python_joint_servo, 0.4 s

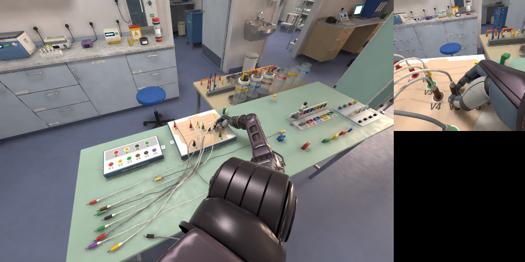R joints -15 41 53 59 88 -59 -11, 315 -596 899, 54 49 -68, 66 -75 -1, 7, tips 14 26 104, 13 53 106, 5 38 53, -9 36 47, -19 35 42. Torso joints 761. Base. Head -56 48. Camera 93 -70 1481, 37 -56 -74, -83 -55 0
arm.servo_j([-0.260, 0.712, 0.931, 1.038, 1.543, -1.024, -0.196])
arm.gripper.move(0.007)
arm.move_thumb(0.014, 0.026, 0.104)
arm.move_index(0.013, 0.053, 0.106)
arm.move_middle(0.005, 0.038, 0.053)
arm.move_ring(-0.009, 0.036, 0.047)
arm.move_little(-0.019, 0.035, 0.042)
torso.move(0.761)
base.move(0.000, 0.000, 0.000)
head.move(-0.986, 0.830)

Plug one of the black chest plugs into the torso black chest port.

arm.servo_j([-0.320, 0.725, 0.907, 1.156, 1.460, -0.991, -0.088])
arm.move_thumb(0.013, 0.026, 0.104)
arm.move_index(0.013, 0.054, 0.105)
arm.move_middle(0.005, 0.036, 0.060)
arm.move_ring(-0.009, 0.035, 0.052)
arm.move_little(-0.018, 0.034, 0.048)
